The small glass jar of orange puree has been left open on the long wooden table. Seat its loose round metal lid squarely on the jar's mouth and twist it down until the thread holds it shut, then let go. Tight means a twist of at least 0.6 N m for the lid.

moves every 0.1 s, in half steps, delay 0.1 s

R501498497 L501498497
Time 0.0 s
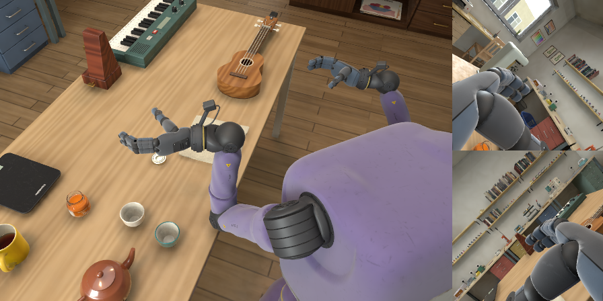C550 R579674468411502455455498589083t517489604i526592607m507592607e666732435 L458652392417498555555497583082t517511604i526408607m507408607e509728378

E500510
E501535
E501565
E502584
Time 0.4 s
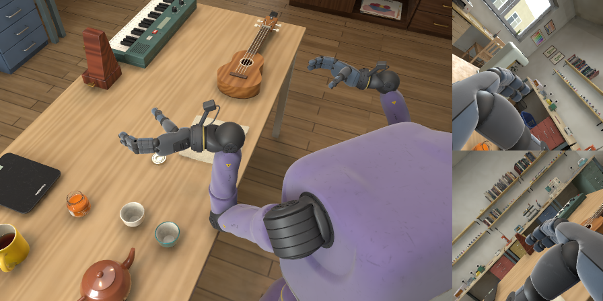C550 R579674468411502455455498589083t517489604i526592607m507592607e666732435 L458652392417498555555497583082t517511604i526408607m507408607e509728378

E502582
E501558
hold
hold
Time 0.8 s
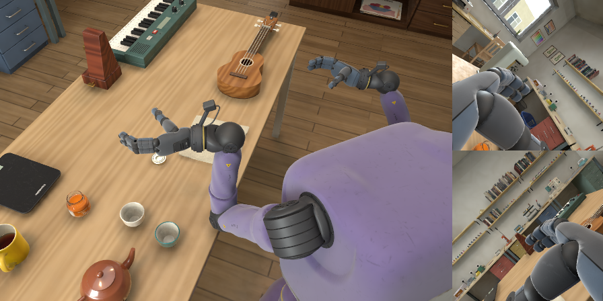C550 R579674468411502455455498589083t517489604i526592607m507592607e666732435 L458652392417498555555497583082t517511604i526408607m507408607e509728378

hold
hold
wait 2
R501496497 L501496497
R501486497e525476513 L503486495e550492529
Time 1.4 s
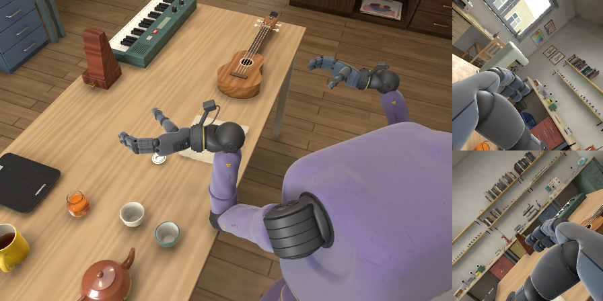C550 R579674468411502455455498589083t517489604i526592607m507592607e666732435 L458652392417498555555497583082t517511604i526408607m507408607e509728378

R503470495e556444521 L503470495e607470559
R505458496503500501500e561422519 L504456494503500501500e628444560
R503456497e551418512 L503456495e622430547
R499466498e539430510 L500468500e607430535
